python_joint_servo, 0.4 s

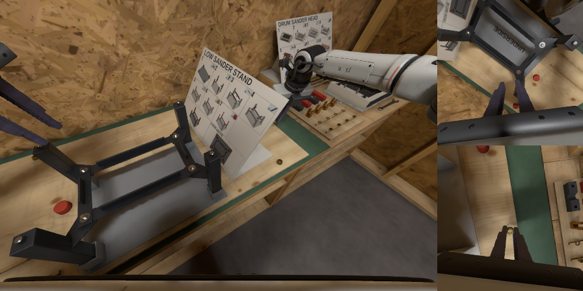R joints 95 27 -110 56 -80 66 16, 658 -236 69, 20 4 -98, 21 -98 0, 16. L joints 117 75 -82 124 -78 108 -55, 367 339 284, 23 7 -97, -94 27 -21, 27. Torso joints 354. Base. Head 0 50. Camera 147 0 504, 64 0 -77, 0 -100 0
right.servo_j([1.656, 0.466, -1.920, 0.980, -1.391, 1.155, 0.276])
right.gripper.move(0.016)
left.servo_j([2.041, 1.309, -1.440, 2.172, -1.357, 1.884, -0.952])
left.gripper.move(0.027)
torso.move(0.354)
base.move(0.000, 0.000, 0.000)
head.move(0.001, 0.874)

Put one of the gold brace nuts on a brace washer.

right.servo_j([1.709, 0.477, -1.902, 0.998, -1.378, 1.211, 0.261])
right.gripper.move(0.009)
